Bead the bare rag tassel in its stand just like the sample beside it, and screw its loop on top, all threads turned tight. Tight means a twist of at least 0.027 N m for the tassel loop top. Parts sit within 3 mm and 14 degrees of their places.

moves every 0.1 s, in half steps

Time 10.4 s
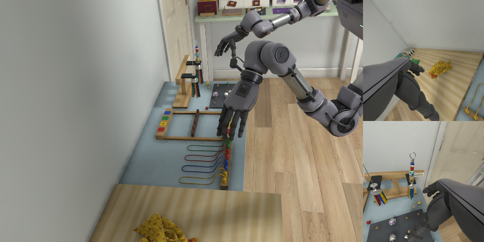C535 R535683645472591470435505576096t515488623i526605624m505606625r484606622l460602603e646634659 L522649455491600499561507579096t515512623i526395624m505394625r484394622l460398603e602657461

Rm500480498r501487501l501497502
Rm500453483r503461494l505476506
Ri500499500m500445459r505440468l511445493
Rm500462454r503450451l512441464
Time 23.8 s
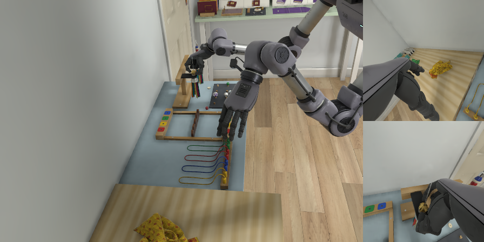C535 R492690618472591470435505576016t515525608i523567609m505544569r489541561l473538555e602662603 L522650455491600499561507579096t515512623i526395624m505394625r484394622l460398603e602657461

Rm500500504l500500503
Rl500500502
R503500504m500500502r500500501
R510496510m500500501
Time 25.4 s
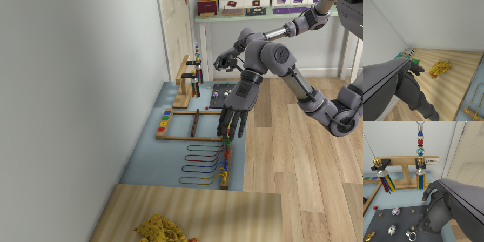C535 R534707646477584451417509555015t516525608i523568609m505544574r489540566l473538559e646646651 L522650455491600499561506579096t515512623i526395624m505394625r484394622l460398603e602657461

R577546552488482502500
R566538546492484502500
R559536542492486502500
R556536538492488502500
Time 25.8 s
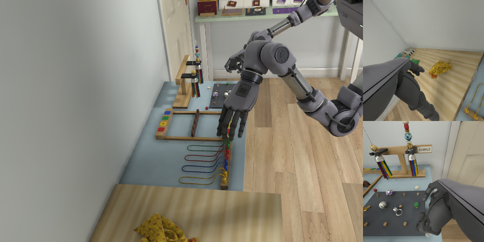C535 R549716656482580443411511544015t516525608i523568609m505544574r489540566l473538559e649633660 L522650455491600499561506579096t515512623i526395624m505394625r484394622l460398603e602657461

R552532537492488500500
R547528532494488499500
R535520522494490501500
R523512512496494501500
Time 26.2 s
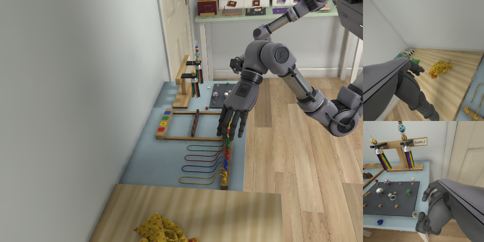C535 R559721663485577438408512537015t516525608i523568609m505544574r489540566l473538559e647630662 L522650455491600499561506579096t515512623i526395624m505394625r484394622l460398603e602657461

R511506504498496500500
hold
hold
R500500500
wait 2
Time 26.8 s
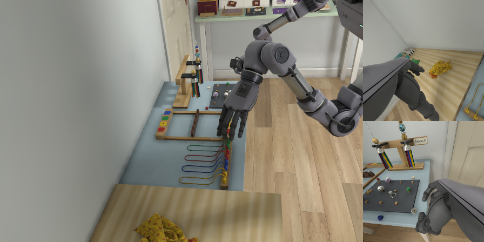C535 R560722663486577437407512535015t516525608i523568609m505544574r489540566l473538559e646630662 L522650455491600499561507579096t515512623i526395624m505394625r484394622l460398603e602657461

R497506493
R493512483
R486522470
R483528467
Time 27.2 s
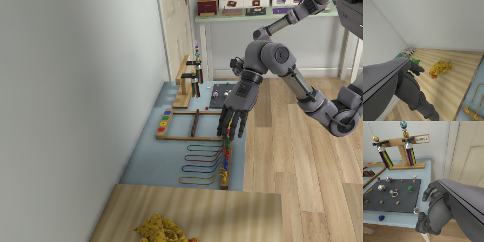C535 R559724661487577437407512535015t516525608i523568609m505544574r489540566l473538559e646634660 L522650455491600499561507579096t515512623i526395624m505394625r484394622l460398603e602657461

R488530472
R493526485500500500500
R497522494
R500518498
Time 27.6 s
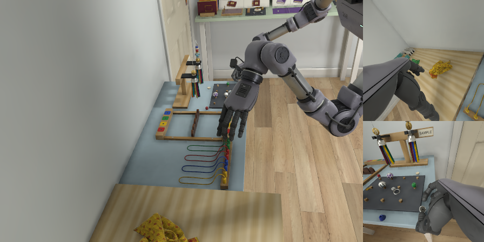C535 R557730656487577437407512535015t516525608i523568609m505544574r489540566l473538559e645641655 L522650455491600499561507579096t515512623i526395624m505394625r484394622l460398603e602657461

R500510500
hold
hold
Rt500501500i500499500
Rt500505500i500495500
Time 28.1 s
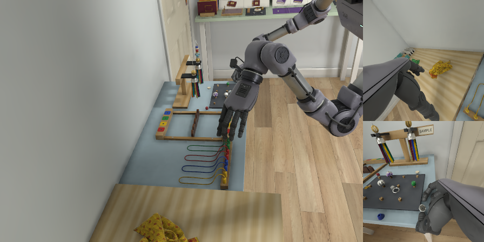C535 R557732656487577437407512535015t516525608i523567609m505544574r489540566l473538559e645642654 L522650455491600499561506579096t515512623i526395624m505394625r484394622l460398603e602657461

hold
Ri500495500
Ri500495500
Rt500501500i500495500
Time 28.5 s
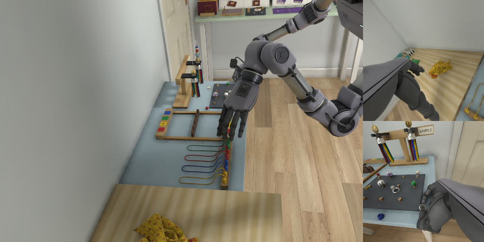C535 R557732656487577437407512535007t516530608i522561609m505544574r489540566l473538559e645642654 L522650455491600499561507579096t515512623i526395624m505394625r484394622l460398603e602657461

Rt500502500i500495500
Rt500499500i500499500
Rt500502498i500498498m500500498r500500499l500500499
Rt501503498i500497497m500500497r500500497l500500497
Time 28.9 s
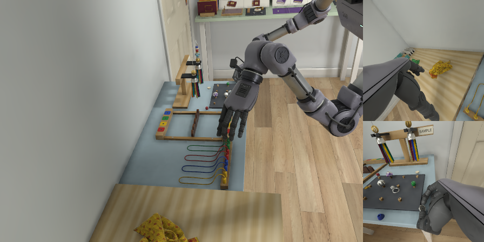C535 R557732656487577437407512535006t516530608i522559609m505544573r489540565l473538559e645642654 L522650455491600499561507579096t515512623i526395624m505394625r484394622l460398603e602657461

Rt501505498i500496498m500500497
Ri500495499m500500497r500500497l500500497
Rt500504499i500496499m500500497r500500497l500500498
Rm500500497l500500498
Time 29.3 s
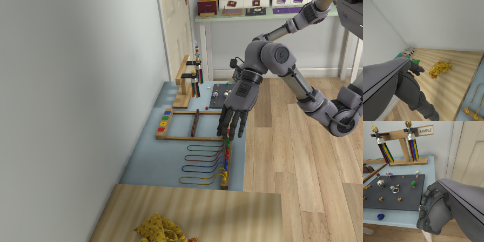C535 R557731656487577437407512535006t516530608i522558610m505544569r489540561l473538555e645642654 L522650455491600499561506579096t515512623i526395624m505394625r484394622l460398603e602657461

Rm500500497r500501497l500501498
Rt500505499i500496498m500500497
R500494500t500504499r500501498
R502486502t500505499m500501498r500501499l500501499
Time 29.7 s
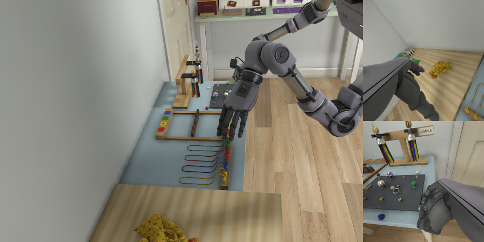C535 R557731656487577437407512535006t515530608i522558610m505544566r488541559l473539554e645642654 L522650455491600499561507579096t515512623i526395624m505394625r484394622l460398603e602657461

R506472511t501504499r500501499
R506460519
R487448509504506497500
R466440490509512496500t500504498
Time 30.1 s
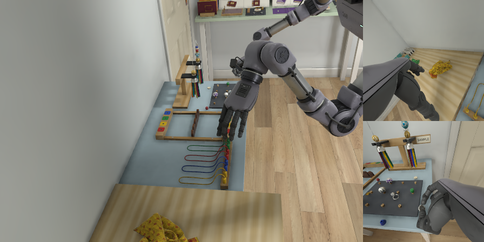C535 R556722659486578439408513538006t516530609i522558610m505545565r488542558l472539553e647634660 L522650455491600499561506579096t515512623i526395624m505394625r484394622l460398603e602657461

R454440474510512498500t500505498
R451444467508512498500i499495498m500500499r500500499l500500499
R449446465510514498500t501507498i500494497r500501499
R442442462512516498500t501507497i499493496m500500499r500501498l500501498
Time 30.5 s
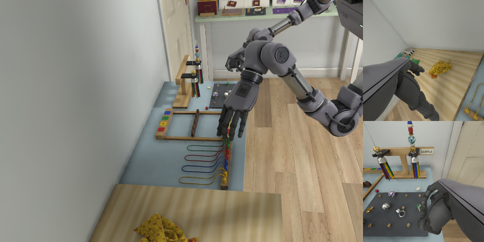C535 R545710652483583447412511547006t515531609i522558610m505545564r488543557l472539552e650633660 L522650455491600499561507579096t515512623i526395624m505394625r484394622l460398603e602657461

R435434457512516498500t501508497m500500499
R429428457514518497500t501509496i499492495
R426424455515520495500m500500499
R426426455515520495500
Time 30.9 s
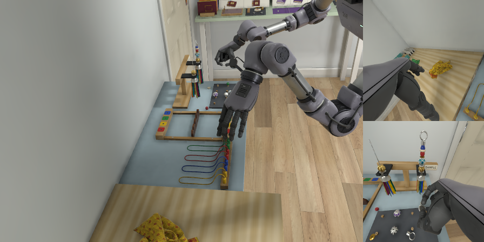C535 R532697644479588457419509557006t515531609i522558610m505545563r488543556l472540551e645642654 L522650455491600499561507579096t515512623i526395624m505394625r484394622l460398603e602657461

R428426455513518493500
R428430455513516493500
R428430455515516493500
R428430455515516493500
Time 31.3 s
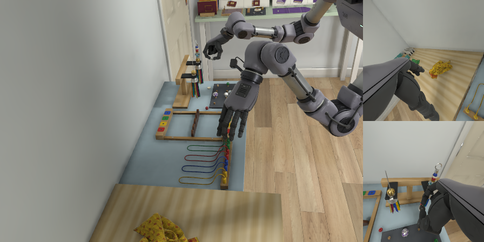C535 R515679634478593470428506569006t515531609i522558610m505545563r488543556l472540551e626657635 L522650455491600499561507579096t515512623i526395624m505394625r484394622l460398603e602657461

R428428453513518491500
R430438454511516492500
R434450456509510492500
R450468465507506495500
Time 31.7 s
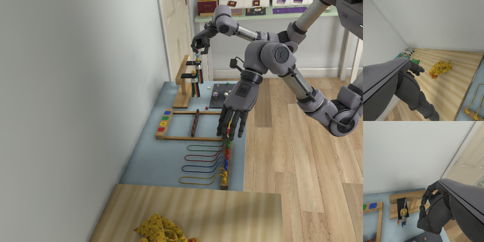C535 R501667625481596478436504576006t515531609i522558610m505545563r488543556l472540551e601659612 L522650455491600499561507579096t515512623i526395624m505394625r484394622l460398603e602657461

R466482474t502508497i500493496
R483494485t502506497i500494497
Rt501504498i500496498
Rm500500501r500500501l500500501
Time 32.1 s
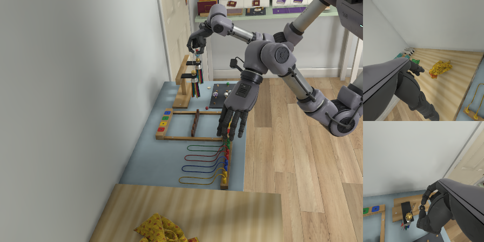C535 R497665622481596480436503577006t516531609i522558610m505545563r488543556l472540551e594657605 L522650455491600499561507579096t515512623i526395624m505394625r484394622l460398603e602657461

Rm500500502l500499501
Rr500499502
hold
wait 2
R493500495
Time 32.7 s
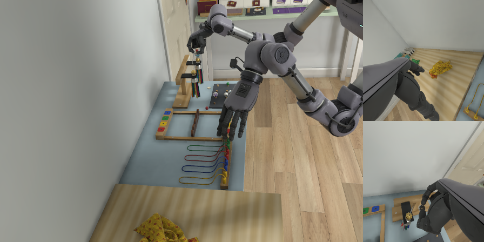C535 R498665622481596480436503577006t516531608i522558610m505545565r488542558l472539552e594657605 L522650455491600499561506579096t515512623i526395624m505394625r484394622l460398603e602657461

R488502488
R483500485
R483500487
R486500490
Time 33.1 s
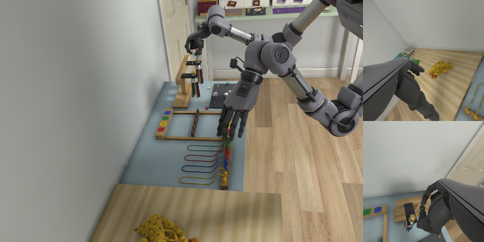C535 R495665620481596480436503577006t516531608i522558610m505545565r488542558l472539552e592656602 L522650455491600499561507579096t515512623i526395624m505394625r484394622l460398603e602657461

R491502494
R497504496
R500504500
R500508500
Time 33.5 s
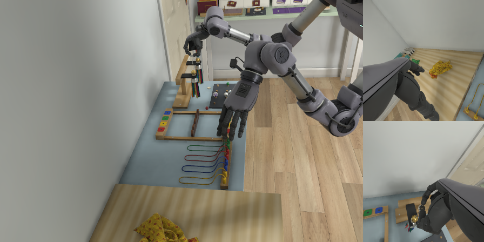C535 R493666619481596480436503577006t516531608i522558610m505545565r488542558l472539552e591656601 L522650455491600499561507579096t515512623i526395624m505394625r484394622l460398603e602657461

R500512500
R500520500
R500528500
R500546500
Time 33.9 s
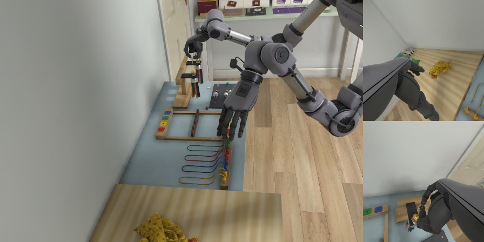C535 R493670619481596480436504577006t516531608i522558610m505545565r488542558l472539552e593657600 L522650455491600499561506579096t515512623i526395624m505394625r484394622l460398603e602657461

R500558500
R502554500
R500536500
R498528500
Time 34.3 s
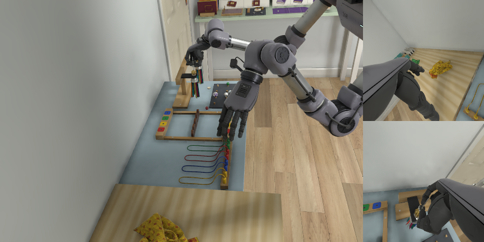C535 R494680619481596480436504577006t516531608i522558610m505545565r488542558l472539552e596659600 L522650455491600499561506579096t515512623i526395624m505394625r484394622l460398603e602657461

R500524500
R502518500
R500510500
R498504500
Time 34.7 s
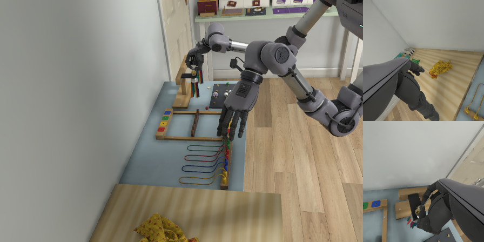C535 R493684619481596480436503577006t516531608i522558610m505545565r488542558l472539552e597660600 L522650455491600499561507579096t515512623i526395624m505394625r484394622l460398603e602657461

R500502500
hold
hold
hold
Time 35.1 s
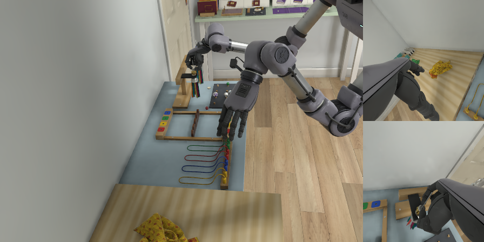C535 R493684619481596480436503577006t516531608i522558610m505545565r488542558l472539552e597660600 L522650455491600499561507579096t515512623i526395624m505394625r484394622l460398603e602657461

hold
hold
Rt500503499l500500501
Rt500501500i500499500l500500501
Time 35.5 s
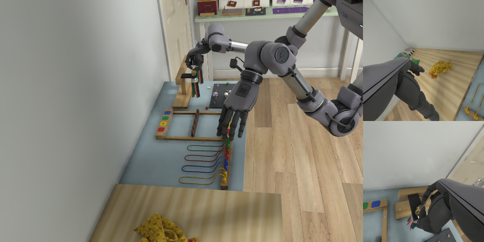C535 R493684619481596480436503577006t516531608i522558610m505545565r488542558l472539552e597660600 L522650455491600499561507579096t515512623i526395624m505394625r484394622l460398603e602657461

Rt500499500i500501500l500500499
Rl500500499
Rt500498500i500502500
Rt500498500i500502500
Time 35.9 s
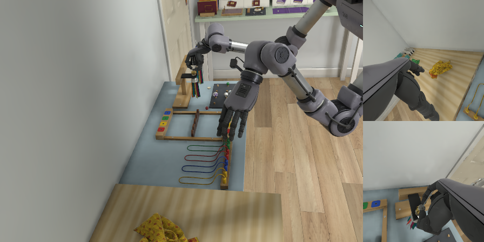C535 R493685619481596480436503577008t516530608i522559610m505545565r488542558l472539551e597660600 L522650455491600499561506579096t515512623i526395624m505394625r484394622l460398603e602657461

Rt500496500i500504500m500500501r500500501l500500501
Ri501506500m500499505r500499504l500499504
Rt500499500m500499507r500499505l500498505
Rm500499506r500499505l500499505
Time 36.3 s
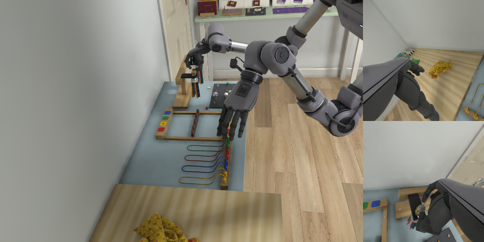C535 R493685619481596480436503577013t516527608i523565610m505544570r489541562l473538556e597660600 L522650455491600499561507579096t515512623i526395624m505394625r484394622l460398603e602657461

Rm500500504r500499504l500499504
Rm500500503
hold
Rr500500501l500500501
hold
R502498502t500498500i500502500
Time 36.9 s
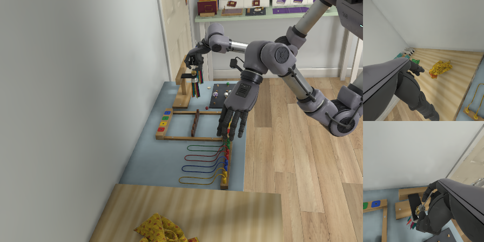C535 R493685619481596480436503577013t516527608i523566610m505544574r489540566l473537559e597660600 L522650455491600499561507579096t515512623i526395624m505394625r484394622l460398603e602657461

R510496508t500494500i501506500
R521494516
R541494525
R559502523498500502500
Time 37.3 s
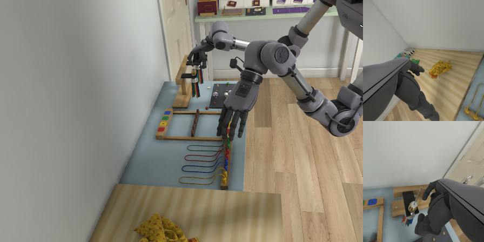C535 R499683623481596480436503577021t516521608i523572610m505544574r489540566l473537560e601662603 L522649455491600499561506579096t515512623i526395624m505394625r484394622l460398603e602657461

R572528505496498503500
R580552483494498503500
R579564469495500505500
R581568466495500505500
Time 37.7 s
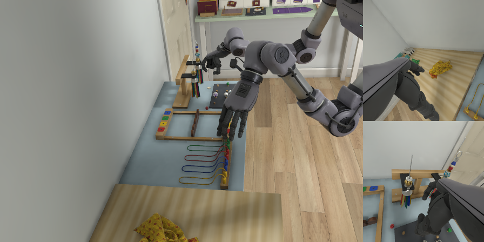C535 R516694619477595477436503577021t516521608i523572610m505544574r489540566l473537560e619668606 L522650455491600499561506579096t515512623i526395624m505394625r484394622l460398603e602657461

R581570466495498505500
R581568466495498505500
R579566467495500505500
R578566469493500503500
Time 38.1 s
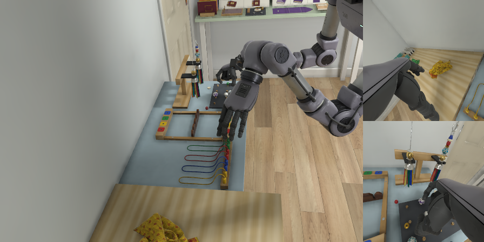C535 R531706613475593474435504576021t516521608i523572610m505544574r489540566l473537560e641672602 L522650455491600499561506579096t515512623i526395624m505394625r484394622l460398603e602657461

R572562470494498503500
R563552476495498505500
R545538481
R526524489
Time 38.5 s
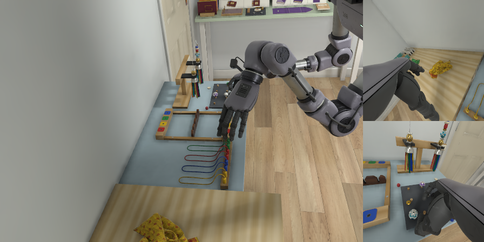C535 R545718607472591470434504575021t516521608i523572610m505544574r489540566l473537560e656671598 L522650455491600499561506579096t515512623i526395624m505394625r484394622l460398603e602657461

R509510496
hold
R500500500
hold
hold
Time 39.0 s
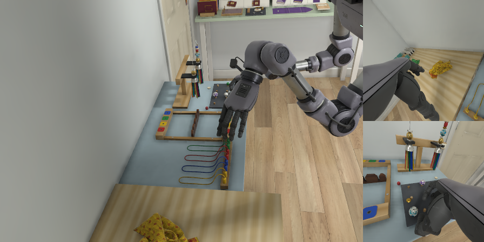C535 R546719607472591470434505575021t516521608i523572610m505544574r489540566l473537560e657671597 L522650455491600499561506579096t515512623i526395624m505394625r484394622l460398603e602657461

hold
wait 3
R495508497
R490516490
R482528483498502500500
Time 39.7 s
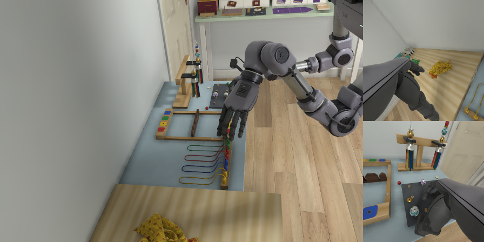C535 R544720606472591470434505575021t516521608i523572610m505544574r489540566l473537560e656672596 L522650455491600499561506579096t515512623i526395624m505394625r484394622l460398603e602657461

R480536481
R483534485
R492528491
R498522498
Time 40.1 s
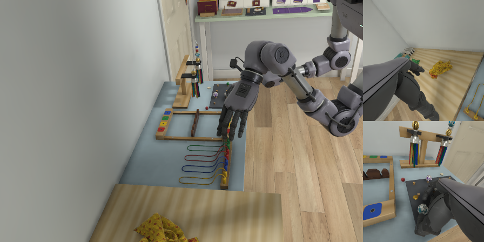C535 R541727602472591470435505576021t516521608i523572610m505544574r489540566l473537560e652672592 L522650455491600499561507579096t515512623i526395624m505394625r484394622l460398603e602657461

R500518500
R500510500
hold
hold
Rt500502500i500498500
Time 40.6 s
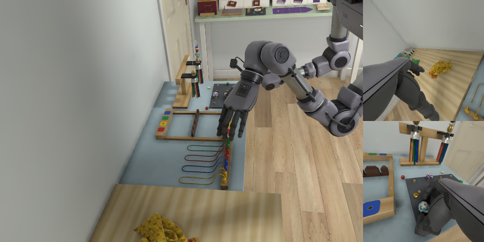C535 R541730603472591470435505576021t516521608i523572610m505544574r489540566l473537560e651672592 L522650455491600499561506579096t515512623i526395624m505394625r484394622l460398603e602657461

Rt500505500i500495500
hold
Ri500495500
Ri500495500
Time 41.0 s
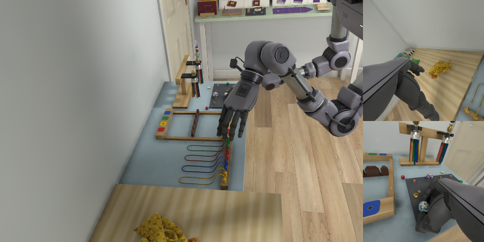C535 R541730603472591470435505576014t516526608i523567610m505544574r489540566l473537560e652672592 L522650455491600499561507579096t515512623i526395624m505394625r484394622l460398603e602657461

Rt500501500i500495500
Ri500499500
Ri500498499
Rt500503499i500496498m500500497r500500497l500500498
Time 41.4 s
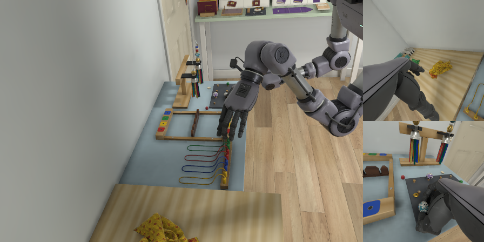C535 R541730603472591470435505576013t516526608i522564610m505544574r489540566l473537560e652672592 L522650455491600499561507579096t515512623i526395624m505394625r484394622l460398603e602657461

Rt501505498i500494497
Rm500500497r500500497l500500497
Rt501507498i500493497m500500497r500500497
Rm500500497l500500498
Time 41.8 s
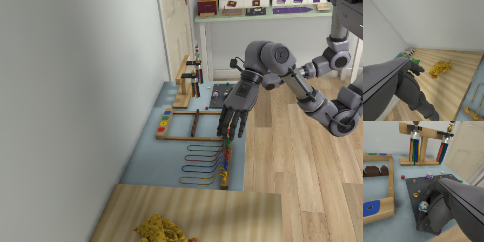C535 R541730603472591470435505576011t515527608i522562609m505544570r489540562l473537556e652672592 L522650455491600499561507579096t515512623i526395624m505394625r484394622l460398603e602657461

Rm500500497r500500497l500500498
Rm500500497r500501497l500500498
hold
R500492500m500500497r500501497l500501498
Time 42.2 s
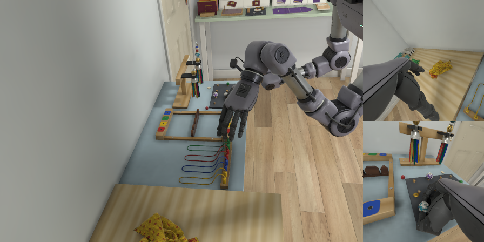C535 R541730603472591470435505576011t515527608i522562609m505544566r488541558l473537554e652672592 L522650455491600499561507579096t515512623i526395624m505394625r484394622l460398603e602657461

R500484502
R507472505
R510458512m500501498r500501499l500501498
R494438523
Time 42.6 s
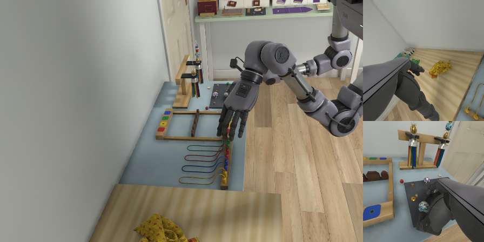C535 R542724604472591470435505576011t515527608i522562609m505544564r488542556l473539552e654672593 L522650455491600499561506579096t515512623i526395624m505394625r484394622l460398603e602657461

R473424530
R451418532
R441418532r500501500l500501500
R437418532
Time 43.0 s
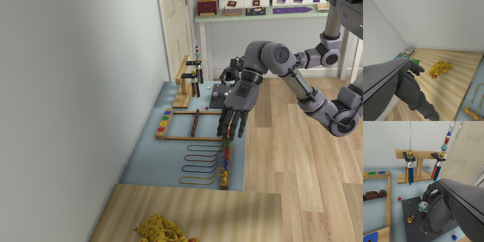C535 R532705611472591470435505576011t515527608i522562609m505545563r488543556l472540551e645672602 L522650455491600499561507579096t515512623i526395624m505394625r484394622l460398603e602657461

R437418532
R439420532
R439420530
R439418530
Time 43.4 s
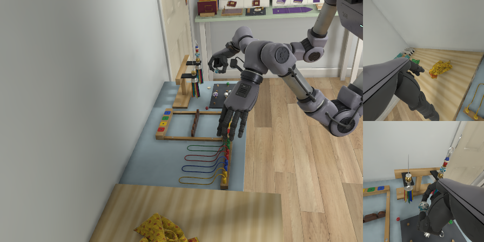C535 R521690617472591470435505576011t515527608i522562609m505545563r488543556l472540551e630669610 L522650455491600499561507579096t515512623i526395624m505394625r484394622l460398603e602657461

R437418532
R439420532
R437420530
R438432518
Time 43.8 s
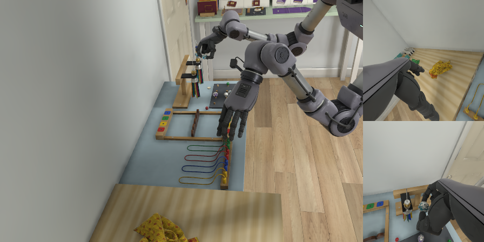C535 R506671624472591470435505576011t515527608i522562609m505545563r488543556l472540551e612663616 L522650455491600499561507579096t515512623i526395624m505394625r484394622l460398603e602657461

R442444503
R457466490
R473482487
R488496490
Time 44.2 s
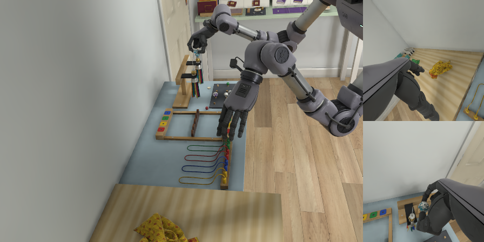C535 R498665623472591470435505576011t515527608i522562609m505545563r488543556l472540551e600659612 L522650455491600499561507579096t515512623i526395624m505394625r484394622l460398603e602657461

hold
hold
hold
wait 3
R493500495
